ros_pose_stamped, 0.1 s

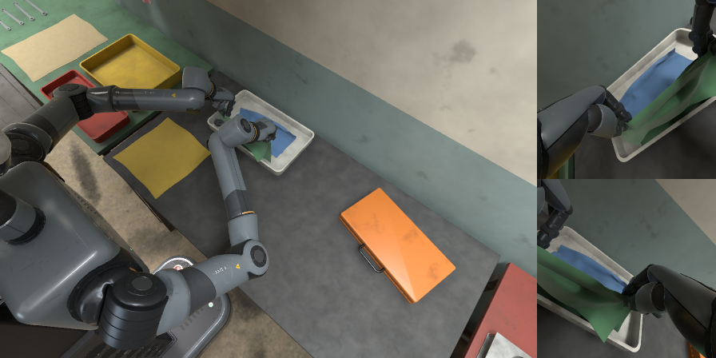R 647 3 112, 10 -1 -100, 100 1 10, 0, tips 14 54 121, 25 63 126, 6 70 122, -14 43 56. L 641 190 99, -17 -1 -99, -99 -1 17, 0, tips 9 -53 120, 24 -52 125, 6 -71 122, -14 -43 56. Base. Camera 194 -430 977, 36 32 -88, 67 -74 0
right_pose: {position: {x: 0.6470, y: 0.0031, z: 0.1116}, orientation: {x: 0.703, y: 0.710, z: 0.030, w: 0.037}}
right_gripper: {position: 0.0000}
right_thumb: {thumb_x: 0.0141, thumb_y: 0.0544, thumb_z: 0.1206}
right_index: {index_x: 0.0249, index_y: 0.0628, index_z: 0.1257}
right_middle: {middle_x: 0.0056, middle_y: 0.0701, middle_z: 0.1224}
right_ring: {ring_x: -0.0135, ring_y: 0.0426, ring_z: 0.0562}
left_pose: {position: {x: 0.6411, y: 0.1899, z: 0.0986}, orientation: {x: 0.707, y: -0.702, z: -0.057, w: 0.061}}
left_gripper: {position: 0.0000}
left_thumb: {thumb_x: 0.0092, thumb_y: -0.0526, thumb_z: 0.1197}
left_index: {index_x: 0.0239, index_y: -0.0524, index_z: 0.1255}
left_middle: {middle_x: 0.0056, middle_y: -0.0706, middle_z: 0.1218}
left_ring: {ring_x: -0.0136, ring_y: -0.0427, ring_z: 0.0563}
base: {forward: 0.0000, left: 0.0000, turn_left: 0.000}

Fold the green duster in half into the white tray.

right_pose: {position: {x: 0.6579, y: 0.0034, z: 0.1073}, orientation: {x: 0.703, y: 0.709, z: 0.040, w: 0.043}}
right_thumb: {thumb_x: 0.0211, thumb_y: 0.0765, thumb_z: 0.1085}
right_index: {index_x: 0.0230, index_y: 0.0424, index_z: 0.1183}
right_middle: {middle_x: 0.0056, middle_y: 0.0646, middle_z: 0.1207}
right_ring: {ring_x: -0.0134, ring_y: 0.0426, ring_z: 0.0561}
left_pose: {position: {x: 0.6463, y: 0.1897, z: 0.0935}, orientation: {x: 0.707, y: -0.702, z: -0.056, w: 0.061}}
left_thumb: {thumb_x: 0.0206, thumb_y: -0.0764, thumb_z: 0.1066}
left_index: {index_x: 0.0221, index_y: -0.0302, index_z: 0.1150}
left_middle: {middle_x: 0.0056, middle_y: -0.0697, middle_z: 0.1214}
left_ring: {ring_x: -0.0134, ring_y: -0.0426, ring_z: 0.0565}
